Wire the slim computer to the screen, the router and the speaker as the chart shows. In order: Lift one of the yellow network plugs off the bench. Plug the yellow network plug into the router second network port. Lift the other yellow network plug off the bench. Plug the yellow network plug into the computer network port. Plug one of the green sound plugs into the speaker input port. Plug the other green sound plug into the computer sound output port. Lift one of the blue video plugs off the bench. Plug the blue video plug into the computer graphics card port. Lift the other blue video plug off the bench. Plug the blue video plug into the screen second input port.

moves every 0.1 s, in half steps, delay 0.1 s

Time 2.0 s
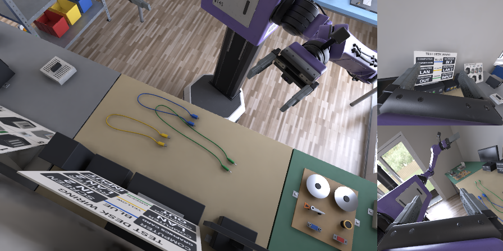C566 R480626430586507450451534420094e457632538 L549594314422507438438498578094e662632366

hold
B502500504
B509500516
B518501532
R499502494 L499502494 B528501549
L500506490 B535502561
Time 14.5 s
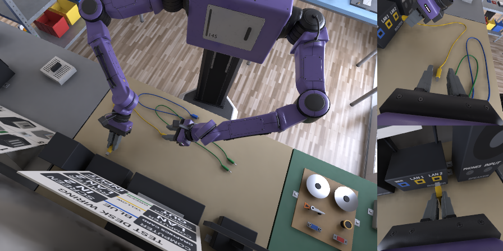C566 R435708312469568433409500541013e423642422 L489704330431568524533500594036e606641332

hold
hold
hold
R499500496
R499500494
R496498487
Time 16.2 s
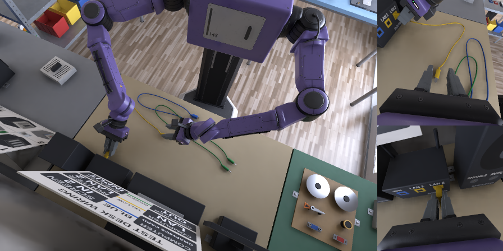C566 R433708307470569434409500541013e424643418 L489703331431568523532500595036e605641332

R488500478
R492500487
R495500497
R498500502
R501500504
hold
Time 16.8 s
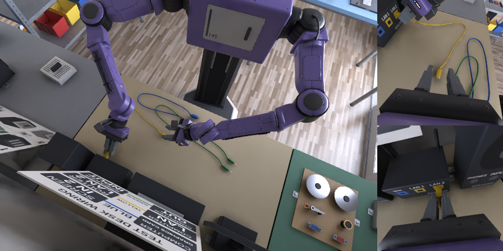C566 R433708307470568433409500541013e424643419 L489704330431568523532500595036e606641332

hold
R501500504 L500500502
hold
hold
R501500504500502500521
hold
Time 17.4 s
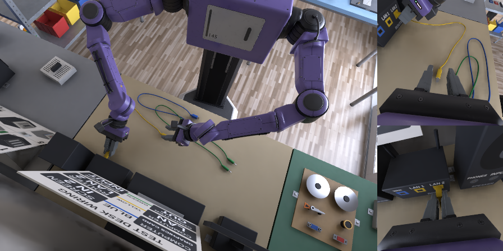C566 R433708307470567433409500541013e424643419 L489704330431568524532500595036e605641332

L500498500
R502500500500500500500
hold
hold
hold
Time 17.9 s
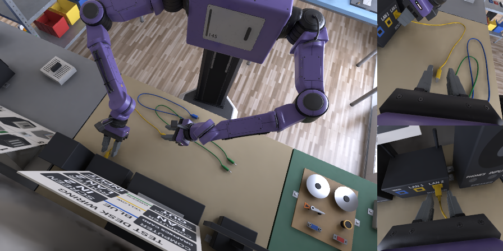C566 R433708308469568433409500542034e424643419 L488704330431568524532500595036e605641332

hold
R506472513 L502504500500502500495
R515446530502498498500 L502508500500506500500
R536418555504488489500 L502514500500510500500
R556406575511476480500 L502518502500514502500
R577406592514460467500 L502520502500514502500
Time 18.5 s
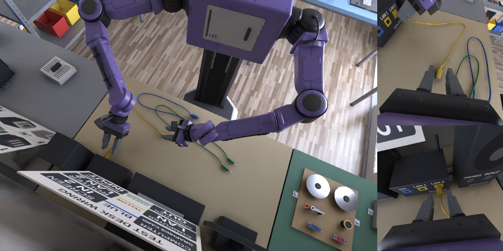C566 R436701312472569433408501539034e421638426 L489705330432568526535500594031e605643332

R593410599519450460500 L502522500500512500500
R605420599518442454500 L502518500500510500500
R610428594516438451500 L502518500
R615440587511436449500 L500516500
R616450579509436448500 L500516500
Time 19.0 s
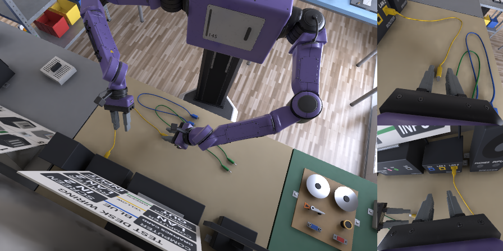C566 R451687328506578438403519514034e420632441 L489709330433568530541500591031e603646333

R618460568503436447500 L500516500
R616472559500438445500 L500516500
R612482547494442446500 L502514500
R602494537493448446500 L500512500
R586500525492456453500 L500510500
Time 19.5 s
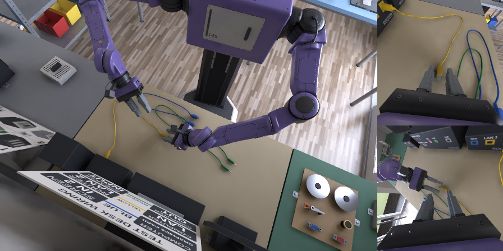C566 R474680342557568454418552475034e420630447 L489712330433568531542500591031e603648333

R568502516493466461500 L500508500
R545502510495478474500 L500506500
hold
hold
hold
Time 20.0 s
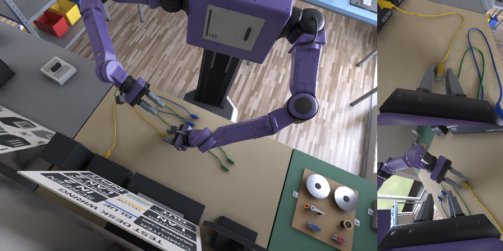C566 R484680345577553464436565460034e420632443 L489713330433568531542500591031e602649334

hold
hold
L500500500500500500469
hold
hold
hold
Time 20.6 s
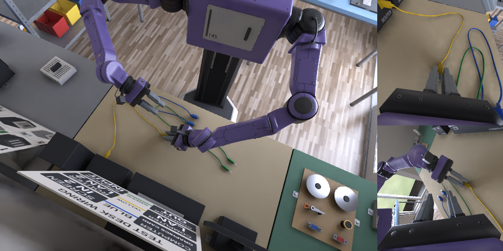C566 R484680345577553465436566459034e420632443 L489713330433568531542500591012e602649334

L500494500
R504504499 L502470500
R506506499 L502440500496502503500
R509512496 L511420504482512515500
R511514496 L518414509467526530500
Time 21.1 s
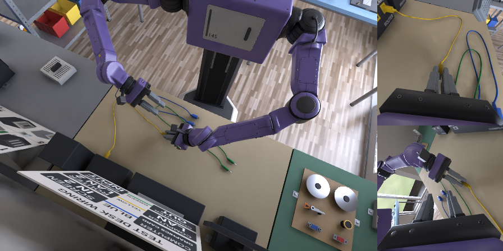C566 R485681345577553465436566459034e420632443 L489707330433568530542502591012e604645333

R513516494 L529424515448540548500
R515516493 L536434518436550560500
R515516493 L540444521429556568500
R515518493500502502500 L543448523427556570500
R515518495e502514489 L538456520436548560500
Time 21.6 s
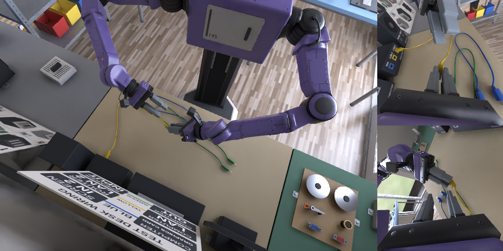C566 R487684344577553465436566459034e420633440 L495694333420553529557551565012e620650334

R515520493 L531466517450538550500
R527524489 L520478511467526532500
R538530483
R545532480502500500500
R543532480
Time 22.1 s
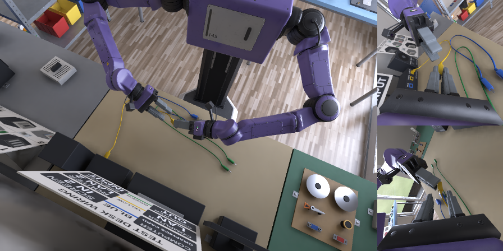C566 R492688342577553464436565460034e420636438 L499690336415542532552575541012e627656338

R536526483
R526520487
R517512493
hold
hold
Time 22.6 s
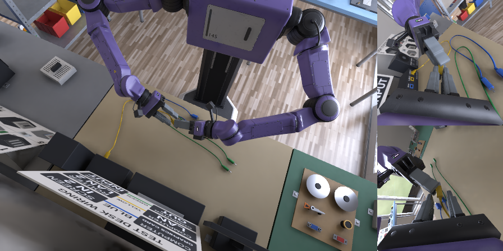C566 R498692339577554465436566461034e421639431 L499690336415541532552575540012e627656338

R502500500
hold
hold
R500498500500500500466
hold
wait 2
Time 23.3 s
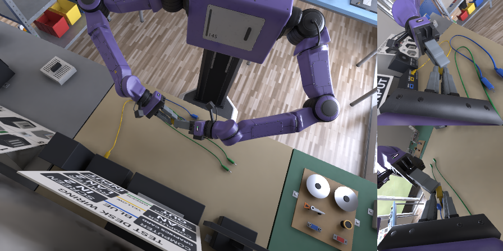C566 R498692339577554465436566461013e421639431 L499690336415541532552575540012e627656338

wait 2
L500502500500500500524
hold
R500500500
hold
L515490495
L544476484
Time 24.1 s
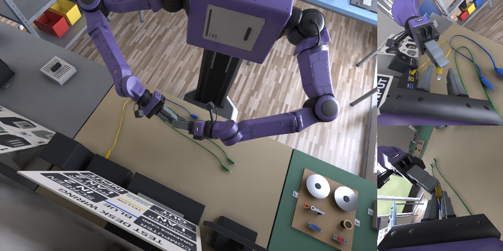C566 R498692339577554465436566461013e421639431 L499690336415541532552575540036e627656338

R490498492499506506500 L573468467507486493500
R475494474499518516500 L596466448519466482500e592442512
R454490449499532529500 L603474439534444474500e598424515
R434486428499546541500 L600480433541428470500
R423486412497558549500 L594486435547420469500
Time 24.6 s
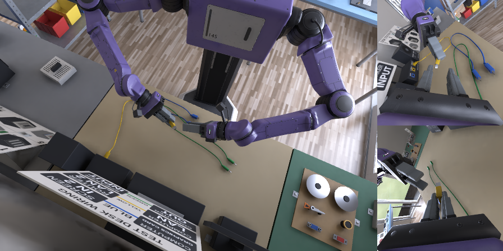C566 R494692335569560458427560466013e420636430 L513685328414546522550567556036e642647340

R424492402496566556500 L590488433548416473500
R435500398492570556500e513482425 L588488436549414479500
R449510395490572557500e525498398 L590486433546412484500
R467522394486574557500e538510373 L590486433545410490500
R483532395484574558500e560522349 L592486433544408494500
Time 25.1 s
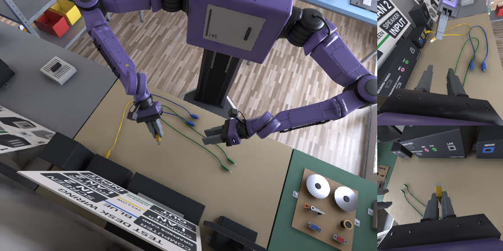C566 R482692318524575438405530500013e423633417 L530683316418557492518538591036e654633345

R496540399481570554500e581522337 L592486433542406499500
R505544404482562548500e596524343 L594486433539406503500
R507542415484548537500 L592486435536406508500
R499534427490532524500 L588486438531410513500
R491526441 L578488446525418514500
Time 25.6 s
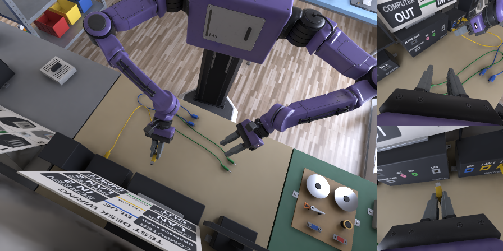C566 R481700300475568431407503537013e438637391 L547681304432563463463513592036e663632353

R486520454 L565488456521432513500
R486516468498502502500 L547490467514450510500
R491510481
L515498491
hold
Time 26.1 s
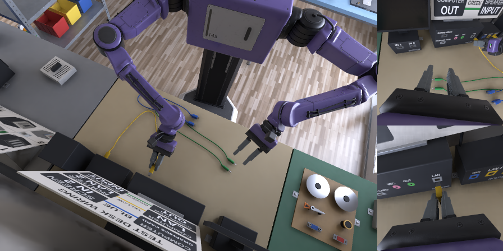C566 R479703292469566431409500541013e442639387 L557679297444564447431500573036e666632356

L502500500500498500500
hold
hold
hold
R498500498
R497500494
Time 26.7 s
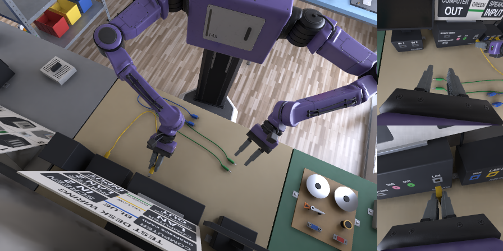C566 R479703292469566431409500541013e442639387 L558679297445564446430500572036e666632356

R494498489
R493498481
R489498473
R486500468
R483500464
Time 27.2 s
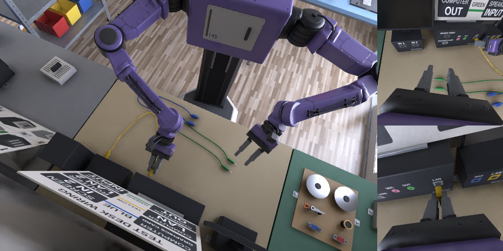C566 R478703289469566432409500541013e443639386 L558679297445564446430500572036e666632356

R483500464
R484500466
R485500470
hold
hold
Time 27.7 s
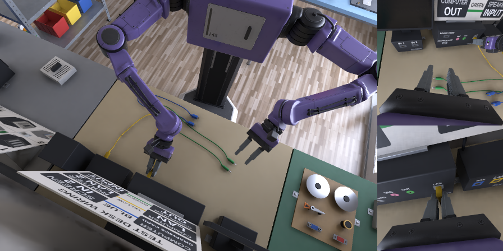C566 R477703287469567432409500541013e444640385 L558679298445564446430500572036e666632356

hold
R492500487
R497500496
R500500502
R501500504
hold
